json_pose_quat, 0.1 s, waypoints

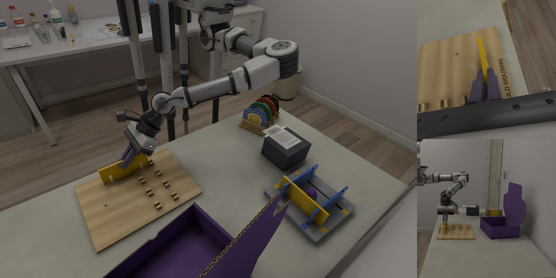R 398 -533 63, -10 -69 -72, -99 14 0, 5. Base. Camera 911 -687 587, -53 53 -66, 69 72 3
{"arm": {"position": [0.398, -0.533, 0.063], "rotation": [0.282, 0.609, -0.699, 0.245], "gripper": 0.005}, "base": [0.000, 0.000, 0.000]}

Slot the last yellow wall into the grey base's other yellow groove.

{"arm": {"position": [0.425, -0.504, 0.133], "rotation": [0.272, 0.640, -0.671, 0.259], "gripper": 0.000}}
